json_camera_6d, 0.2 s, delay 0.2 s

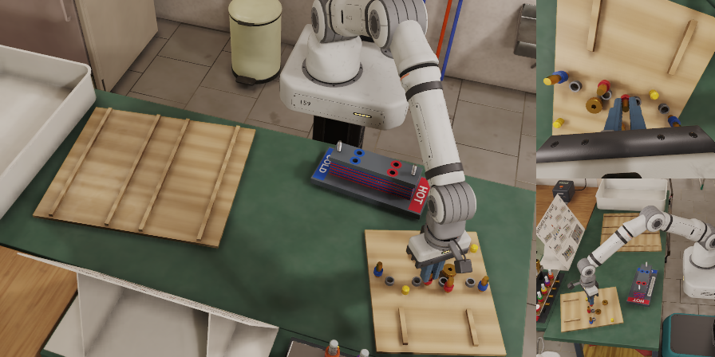R 331 196 1326, 1 68 73, -94 25 -22, 11. Base. Camera 1156, 0 -68 -74
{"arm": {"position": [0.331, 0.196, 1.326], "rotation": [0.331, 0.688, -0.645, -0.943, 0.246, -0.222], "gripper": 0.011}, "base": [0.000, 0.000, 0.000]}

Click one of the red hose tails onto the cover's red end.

{"arm": {"position": [0.325, 0.132, 1.308], "rotation": [0.271, 0.705, -0.655, -0.963, 0.203, -0.180], "gripper": 0.000}, "base": [0.000, 0.000, 0.000]}
